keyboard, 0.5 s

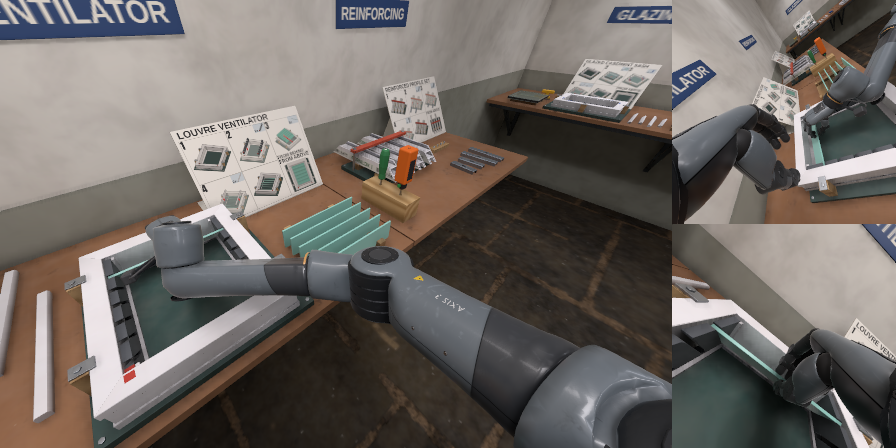R -401 441 435, -26 92 30, -64 -40 66, 6, tips 17 36 123, 25 59 124, 6 59 123, -14 43 56. L -543 204 284, 8 99 14, -52 16 -84, 42, tips 17 -17 123, 26 -76 124, 6 -76 125, -13 -40 67. Base. Camera 500, 0 63 77, 100 0 0

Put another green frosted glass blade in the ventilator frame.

R> d67 r40 w22 k2 l2 z28 thumb 0 -15 1 index 1 12 1 middle 0 13 1 ring 0 -3 9
